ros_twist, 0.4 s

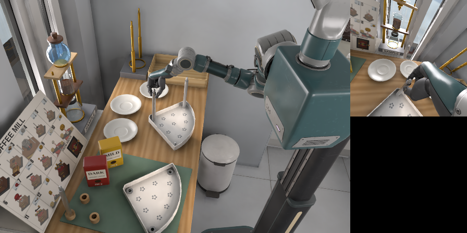R 398 -442 169, 16 22 -96, 80 -60 0, 2, tips 15 36 124, 15 61 125, 7 45 64, -10 41 57, -22 41 52. Base. Camera 463 564 993, -12 -72 -69, -99 11 5

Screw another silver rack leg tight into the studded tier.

twist: {linear: {x: -0.001, y: 0.005, z: -0.005}, angular: {x: 0.00, y: 0.01, z: -1.98}}
gripper: {position: 0.000}
thumb: {thumb_x: 0.000, thumb_y: 0.000, thumb_z: 0.000}
index: {index_x: 0.000, index_y: 0.000, index_z: 0.000}
middle: {middle_x: 0.000, middle_y: 0.000, middle_z: 0.000}
ring: {ring_x: -0.002, ring_y: 0.002, ring_z: -0.002}
little: {little_x: -0.001, little_y: 0.002, little_z: -0.002}
cmd_vel: {linear: {x: 0.000, y: 0.000}, angular: {z: 0.000}}
